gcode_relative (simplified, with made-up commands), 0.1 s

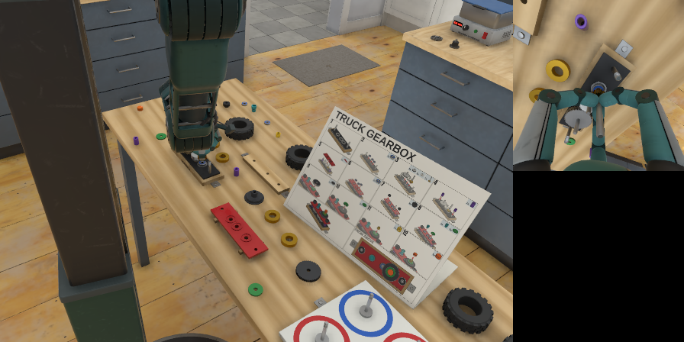R 179 432 53, 0 0 -100, -95 -30 0, 3, tips 0 -9 136, 9 5 136, -8 5 136. Base. Camera -57 -584 836, 29 72 -63, 94 -33 5

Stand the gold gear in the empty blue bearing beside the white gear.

G91 G1 X0.0 Y0.1 Z-2.5 A0.0 B0.0 C0.7 S0.0
